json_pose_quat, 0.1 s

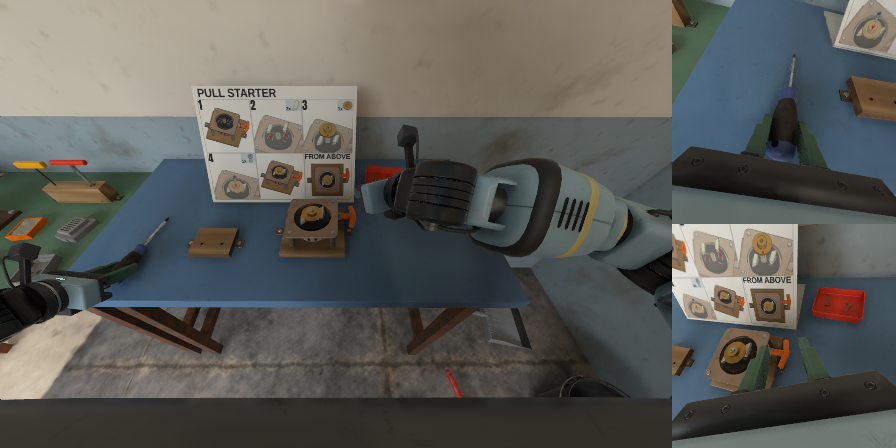R 563 -72 156, 74 28 -62, 35 -94 0, 40. L 454 484 20, 78 -8 -62, -10 -99 -1, 33. Base. Head 0 50. Camera 202 0 473, 64 0 -76, 0 -100 0
{"right": {"position": [0.563, -0.072, 0.156], "rotation": [0.077, -0.885, -0.161, -0.430], "gripper": 0.040}, "left": {"position": [0.454, 0.484, 0.020], "rotation": [0.019, 0.898, -0.049, 0.437], "gripper": 0.033}, "base": [0.000, 0.000, 0.000], "head": [-0.001, 0.871]}

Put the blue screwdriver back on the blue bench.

{"right": {"position": [0.563, -0.071, 0.156]}, "left": {"position": [0.454, 0.484, 0.018], "gripper": 0.031}}
